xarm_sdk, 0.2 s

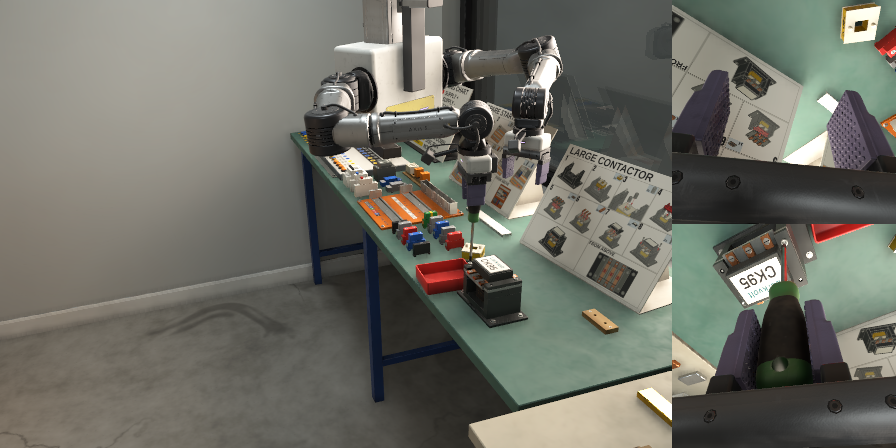R 579 -303 263, 0 0 -100, -80 60 0, 31. L 572 -106 258, 1 -6 -100, -99 -13 0, 75. Base. Camera 1372 -1295 763, -73 55 -40, 63 78 -7
right.set_servo_cartesian([578.5, -303.5, 263.0, -180.0, 0.0, -127.2])
right.set_gripper_position(284)
left.set_servo_cartesian([572.5, -105.9, 258.2, -179.9, -3.3, -82.7])
left.set_gripper_position(675)
base.move(0.0, 0.0, 0.0)

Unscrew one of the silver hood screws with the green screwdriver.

right.set_servo_cartesian([579.1, -305.2, 263.7, -180.0, 0.0, -157.8])
right.set_gripper_position(0)
left.set_servo_cartesian([572.6, -105.9, 258.2, -179.9, -3.3, -82.7])
base.move(-0.1, 0.0, 0.0)
